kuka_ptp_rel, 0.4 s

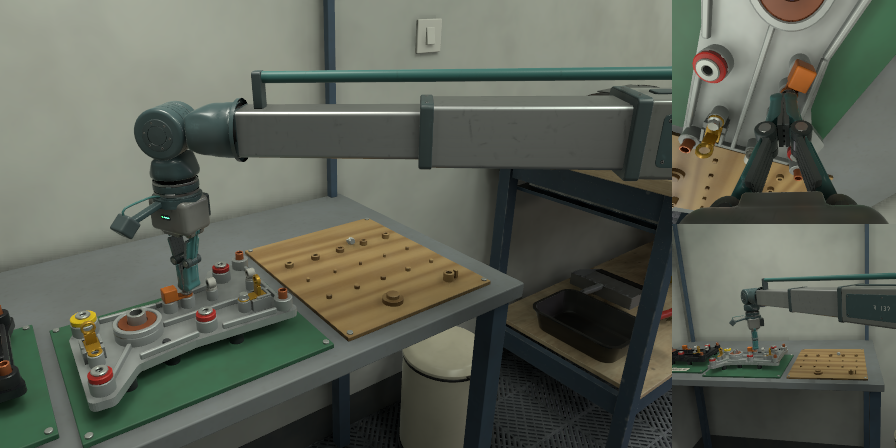R joints 41 89 214 214 1 -89 112, 719 -583 79, 1 1 -100, 45 -89 0, 0. Torso joints 657. Base. Camera 916 139 464, -50 -78 -38, -84 55 -1

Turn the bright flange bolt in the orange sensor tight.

PTP_REL {A1 0.01, A2 -0.02, A3 -0.1, A4 -0.1, A5 0.01, A6 0.13, A7 38.55}
